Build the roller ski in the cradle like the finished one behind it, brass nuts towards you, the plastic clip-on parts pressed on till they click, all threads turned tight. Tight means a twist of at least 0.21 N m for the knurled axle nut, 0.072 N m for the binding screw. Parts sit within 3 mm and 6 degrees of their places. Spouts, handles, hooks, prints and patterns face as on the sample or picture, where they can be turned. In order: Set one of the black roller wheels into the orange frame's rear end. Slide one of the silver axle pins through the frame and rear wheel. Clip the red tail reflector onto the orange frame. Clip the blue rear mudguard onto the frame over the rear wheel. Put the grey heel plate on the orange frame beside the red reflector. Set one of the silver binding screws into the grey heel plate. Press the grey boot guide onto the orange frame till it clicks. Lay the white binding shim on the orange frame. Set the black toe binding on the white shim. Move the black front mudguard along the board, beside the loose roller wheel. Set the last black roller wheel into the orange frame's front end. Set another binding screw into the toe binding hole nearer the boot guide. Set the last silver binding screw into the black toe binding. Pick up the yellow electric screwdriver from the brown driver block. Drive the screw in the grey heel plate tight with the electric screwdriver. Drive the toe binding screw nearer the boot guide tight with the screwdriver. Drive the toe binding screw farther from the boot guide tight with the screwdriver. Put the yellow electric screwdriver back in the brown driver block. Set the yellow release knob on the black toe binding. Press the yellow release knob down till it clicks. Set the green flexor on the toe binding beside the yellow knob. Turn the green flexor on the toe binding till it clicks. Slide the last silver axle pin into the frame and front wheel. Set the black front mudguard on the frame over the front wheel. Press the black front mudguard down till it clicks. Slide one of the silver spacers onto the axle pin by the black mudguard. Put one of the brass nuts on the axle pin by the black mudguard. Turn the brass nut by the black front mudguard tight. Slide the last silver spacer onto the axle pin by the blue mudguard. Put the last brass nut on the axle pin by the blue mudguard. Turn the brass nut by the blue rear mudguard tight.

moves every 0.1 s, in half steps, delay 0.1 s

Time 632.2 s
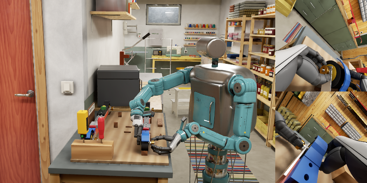C512 R504635587498594466495466406006t516532624i516562625m507545563e530586692 L523637585400501505504439579025t515479624i524440625m507439626e639647612

Lt501488498i499504498m499507498
Lt502479496i498508497m499511496
Lt502483497i498506497m499508497
Lt502482496i498508497m499509496
Lt502479494i498510496m499510495
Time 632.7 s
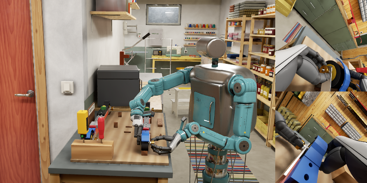C512 R504635587498594466495466406006t516532624i516562625m507545563e530586692 L523637585400500505504439579021t515476624i523442625m506440625e638647612

Lt502476492i498512495m500512494
Lt502473491i498513495m500513494
Lt502474492i498512495
Lt501478494i498510496m499511495
L500500500497500501500
L500500500493500502500
L500500500485500501500
L500500500477500501500
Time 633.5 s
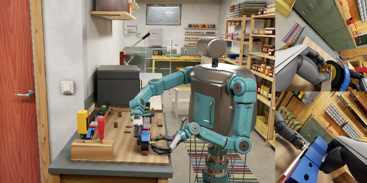C512 R504635587498594466495466406006t516532624i516562625m507545563e530586692 L523637585400500505504441580020t515476624i524442625m506440625e639647612

L500500500470500501500
L500500500466500501500
L500500500466500501500t499474492i498511496m499512495
L500498500465500503500t499471490i497513495m499513494e508500507
L501498498463500503500t498468488i497515494m499514493
